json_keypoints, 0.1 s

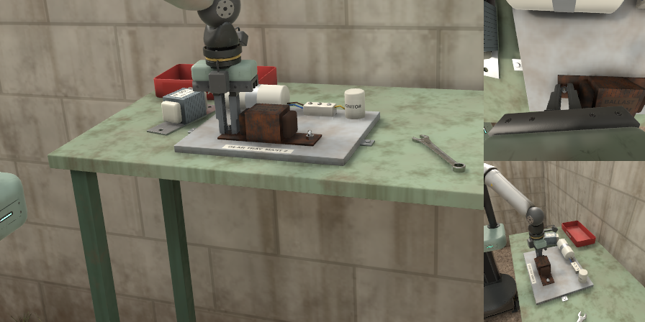R 472 377 912, 0 0 -100, 99 12 0, 12. Camera 1071 -877 1388, -39 84 -37, 92 39 -8
{"arm": {"points": [472.2, 376.9, 1031.6, 455.9, 375.1, 911.6, 488.0, 379.0, 911.5]}}

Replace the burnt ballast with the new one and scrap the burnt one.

{"arm": {"points": [472.2, 376.9, 1032.5, 462.3, 374.6, 912.6, 481.7, 379.5, 912.5]}}
